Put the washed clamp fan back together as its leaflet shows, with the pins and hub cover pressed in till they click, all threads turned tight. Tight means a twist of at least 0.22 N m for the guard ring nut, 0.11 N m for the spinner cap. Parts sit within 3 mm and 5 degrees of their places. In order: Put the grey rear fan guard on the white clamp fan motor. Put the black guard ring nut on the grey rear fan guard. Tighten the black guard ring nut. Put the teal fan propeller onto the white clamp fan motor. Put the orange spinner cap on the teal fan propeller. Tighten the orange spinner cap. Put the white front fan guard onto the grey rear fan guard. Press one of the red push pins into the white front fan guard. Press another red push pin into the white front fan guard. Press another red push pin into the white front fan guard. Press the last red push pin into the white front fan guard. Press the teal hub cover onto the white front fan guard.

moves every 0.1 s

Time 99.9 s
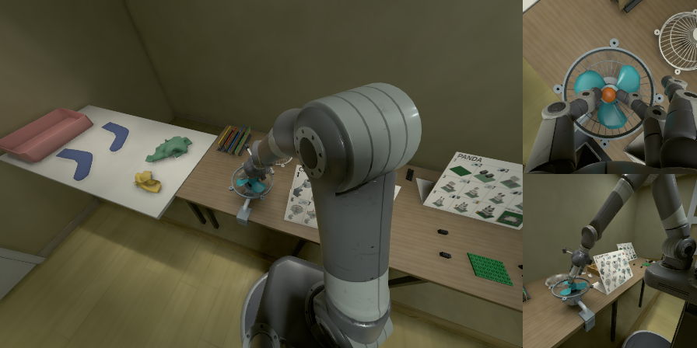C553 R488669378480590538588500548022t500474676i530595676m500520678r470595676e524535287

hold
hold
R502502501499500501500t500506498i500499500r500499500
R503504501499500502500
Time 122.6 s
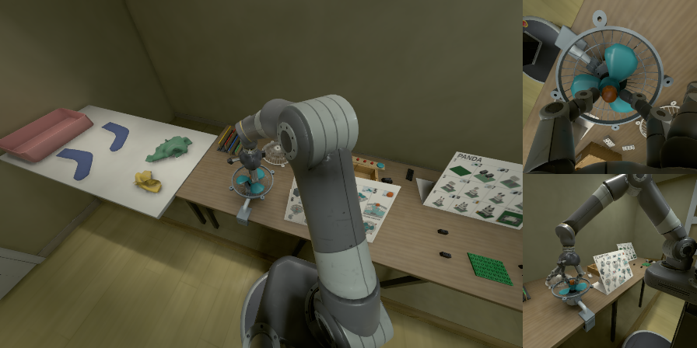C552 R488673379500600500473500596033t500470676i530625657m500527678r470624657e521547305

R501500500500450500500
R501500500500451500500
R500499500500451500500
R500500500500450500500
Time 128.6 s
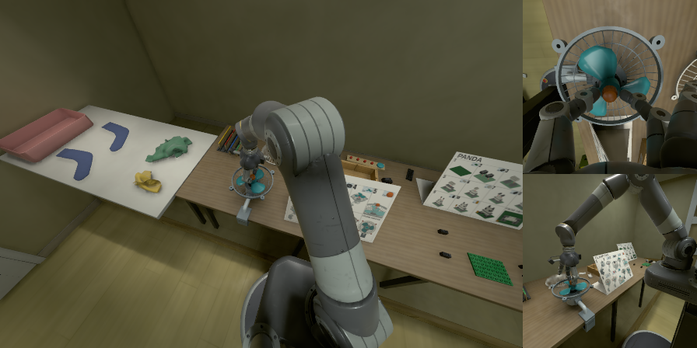C553 R488673379500600501541499591033t500471676i530623659m500527678r470625657e515547303

R501500500499447500500i500503497
R501500500499447500500
R500500500500447500500
R500499500500447500500
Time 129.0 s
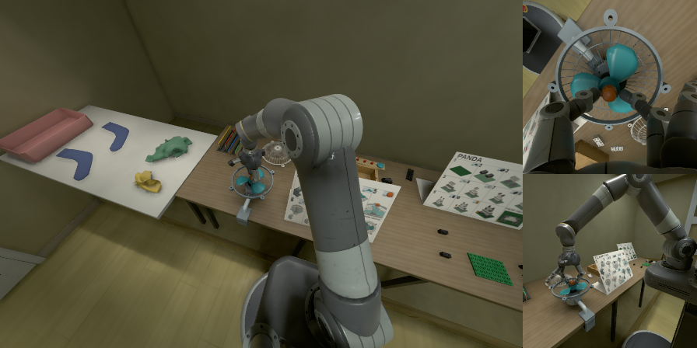C553 R488673379500600500460500592033t500471676i530623659m500527678r470625657e522547306

R500500500500447500500
R501501500500447500500
R501500500500446500500
R500499500500447500500
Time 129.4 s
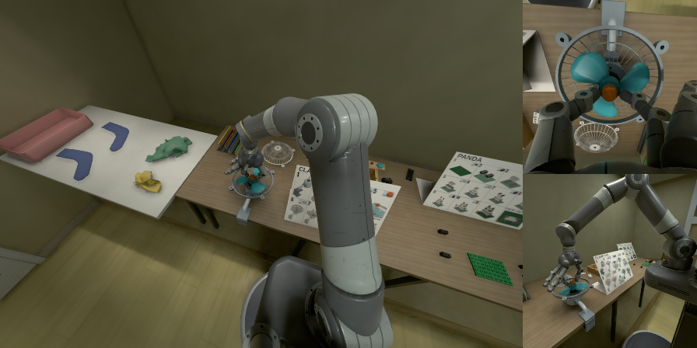C553 R488673379500600500402500521033t500471676i530622659m500527678r470625657e529548309

R500500500500447500500e511502505
R500500500500447500500
R500500500500446500500t500505500i500502498m500495500
R501500500500446500500
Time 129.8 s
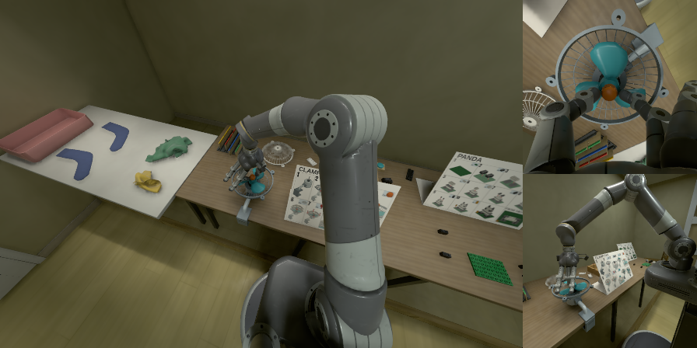C553 R488673379500600500419500442029t500473676i530622659m500525678r470625657e535549312

R501500500500464500500t500505500m500495500
R500500500500507500500t500503499m500496499
R500500500500542500500t500509497i500501499m500486495r500495504
R499500500500553500500t500516494i500497503m500475490r500493506
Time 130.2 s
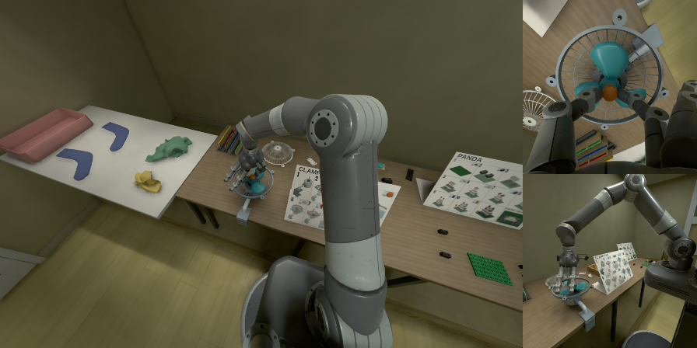C553 R488673379500600500408500460023t500476676i530621661m500522678r470622659e535549312

R500500500500555500500t500518493i500493505m500473488r500493506
R500499500500554500500t500518493i500492506m500474489r500492506
R500499500500554500500t500517494i500492506m500476490r500492506
R500499500500554500500t500516494i500492505r500492506
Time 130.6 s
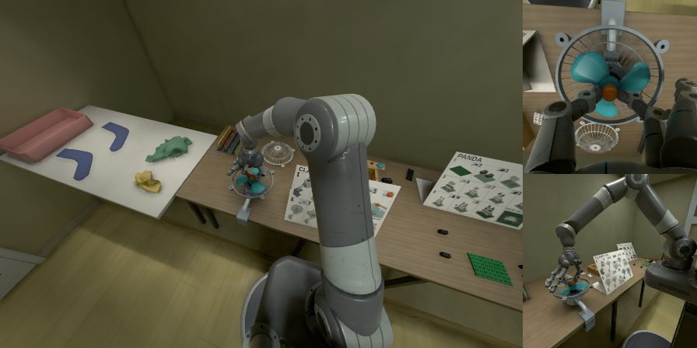C553 R488673379500600500409500542021t500476675i530612667m500521677r470613666e529548309

R500499500500554500500i500492505m500478491r500492505
R499499500500553500500t500515495i500494504r500492505
R499499500500553500500i500493504m500479492r500492505
R499499500500554501500r500492505
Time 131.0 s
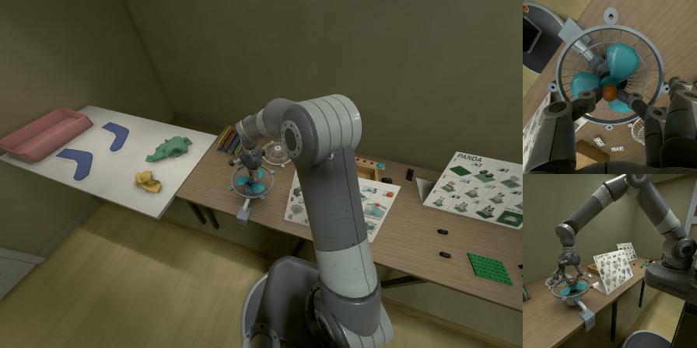C553 R488673379500600500470500595022t500476675i530603673m500521677r470604672e522547306

R499499500500554501500i500497501
R499499500500554500500t500514495i500497501m500480492e481500491
R499499500500553499500i500497501
R499499500501553500500i500495502
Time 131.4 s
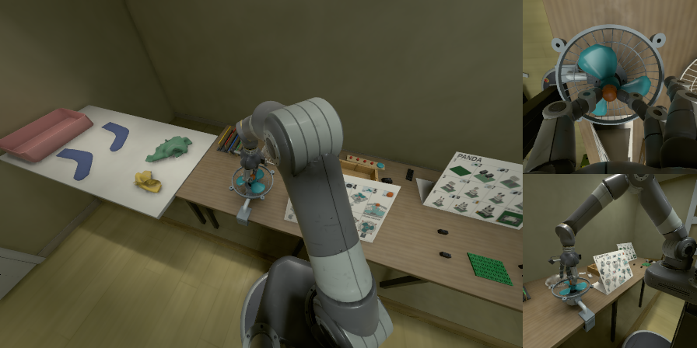C553 R488673379500600500550500586022t500476675i530598675m500521677r470599675e515547303

R499499500501554500500i500495502m500481493
R499499500500554500500
R499499501500553500500
R499499501500553500500
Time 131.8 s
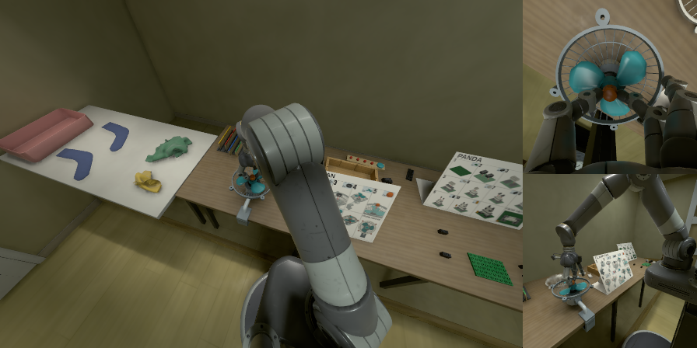C553 R488673379500600500595500530022t500476675i530595676m500521678r470599675e508548300

R499499501500554500500
R499499501500554500500t500512496m500482493
R500499501500553500500t500511496
R500499501500553500500m500482493
